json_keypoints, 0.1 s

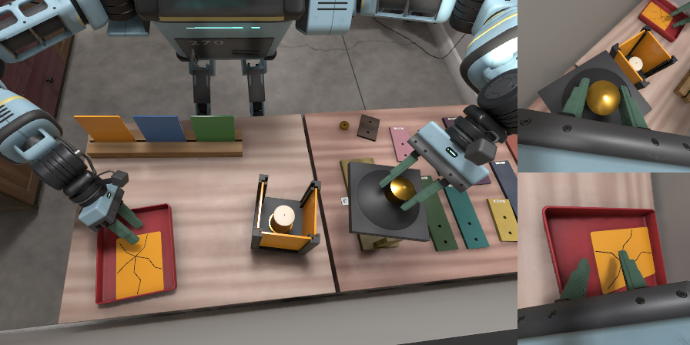R 598 -229 798, 46 47 -75, 82 11 57, 44. L 610 298 1012, 35 -56 -75, -84 -54 1, 42. Base. Camera 765 15 1474, -41 8 -91, 7 100 5
{"right": {"points": [542.7, -286.0, 888.2, 572.0, -232.8, 780.0, 623.8, -225.9, 816.0]}, "left": {"points": [567.5, 365.6, 1101.9, 583.6, 281.3, 1012.5, 636.1, 314.6, 1012.1]}, "base": [0.0, 0.0, 0.000]}

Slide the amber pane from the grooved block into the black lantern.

{"right": {"points": [541.9, -285.5, 897.3, 569.7, -232.5, 788.5, 622.3, -226.1, 823.7]}, "left": {"points": [567.2, 365.7, 1102.6, 587.5, 283.9, 1013.3, 631.7, 312.0, 1012.9]}}
